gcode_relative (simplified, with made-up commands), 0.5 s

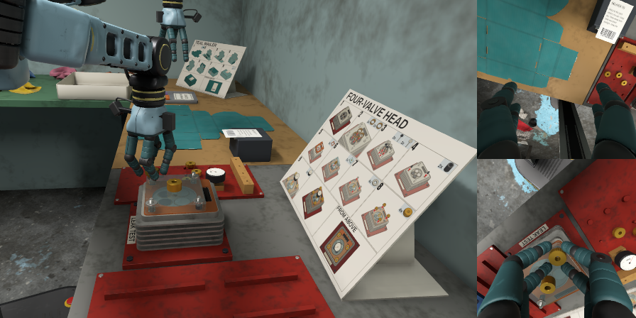R 321 -310 919, 0 0 -100, 79 62 0, 12, tips 19 -14 131, 19 15 131, -19 15 131, -19 -15 131. L 518 134 1090, 0 0 -100, 0 -100 0, 112, tips 19 66 131, 19 -66 131, -19 -66 131, -19 66 131. Base. Camera 155 -934 1213, 47 80 -38, 87 -48 7

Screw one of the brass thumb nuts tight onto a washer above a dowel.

T1 G91 G1 X-0.2 Y0.2 Z0.4 A0.0 B0.1 C-38.2 S0.0
T1 M100 (thumb) 0.0 7.5 0.1
T1 M100 (index) 0.0 -3.9 0.1
T1 M100 (middle) 0.0 -6.4 0.2
T1 M100 (ring) 0.0 7.1 0.0
